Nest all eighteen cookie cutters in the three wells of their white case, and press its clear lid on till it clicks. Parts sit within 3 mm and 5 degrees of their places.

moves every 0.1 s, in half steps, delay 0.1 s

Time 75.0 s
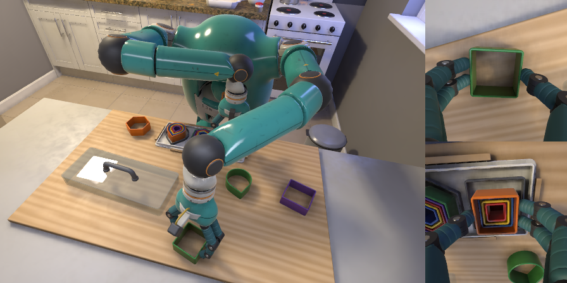C543 R518627391499600502597501477051t500466645i512534647m488534647e444562393 L493629308490598484415500552059t500538645i512462646m488462646e556568366

R500512500t500501500i500499500m500499500 Lt500489499i500507500m500509500
Rt500499500i500501500m500500499 Lt500490499i500506500m500508500
Rt500497500i500502500m500502500 Li500506499
Rt500496500i500503500m500503500 Lt500494500i500505500m500506500
Rt500495500i500505500m500504500 Lt500496500i500504500m500505500
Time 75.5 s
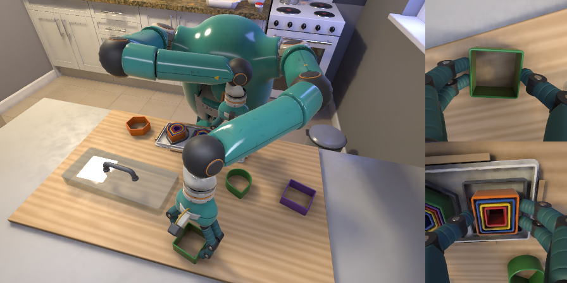C543 R518629391500600502597501477053t500464645i512535647m488535647e444564392 L493629308490598484415500552059t500537645i512461647m488462646e556569366

Rt500496500m500504500 Lt500497500i500502500m500504500
Rt500497500 Lm500503500
Lt500498500i500501500
hold
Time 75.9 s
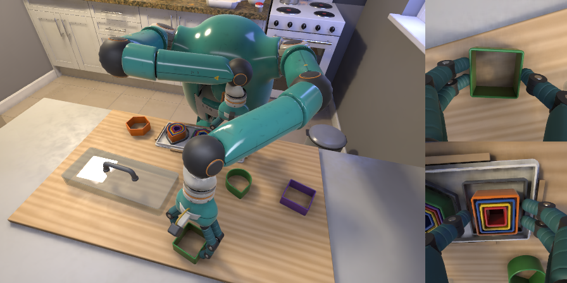C543 R518629391500600502597501477063t500459645i512540647m488539647e444564392 L493629308490598484415500552060t500538646i512461647m488461647e556569366

L500500500i500502500
L500488500t500496500i500503500m500504500
R500496498 L502472504500498500500
R500486500 L507452520500488500500t500495499
R498474502 L512442539500474500500
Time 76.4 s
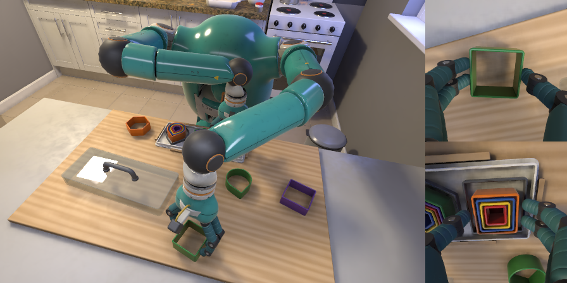C543 R518628391500600502597501477063t500459645i512540647m488539647e444564392 L493625309490598483414500551060t500538646i512461647m488462647e556567366

R490458504 L519448563500458500500t500496499
R478448505t500496500i500504500m500504500e477466513 L524466583502446500500i500502500e550444512
R451456512502504500500t500489500i500511500m500512500 L528484597502436498500t500497500e545446516
R423474519502506500500m500511500 L530496601502432498500e537456516
